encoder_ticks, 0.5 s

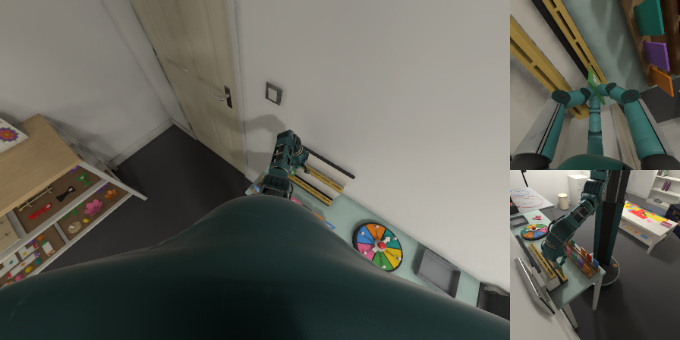R joints 10 33 51 -41 -81 -91, 543 -157 921, 1 -1 -100, 7 100 -1, 0, tips 0 -6 151, 10 6 152, -5 3 151. Torso joints 842. Base. Camera 94 6 1717, 46 4 -89, 9 -100 0
2166,2428,2631,1587,1122,1011,0,0,-6,151,10,6,152,-5,3,151,842,0,0,2048

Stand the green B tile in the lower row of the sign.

2162,2459,2548,1586,1154,1043,40,0,21,131,-27,-16,118,27,-16,119,842,0,0,2048
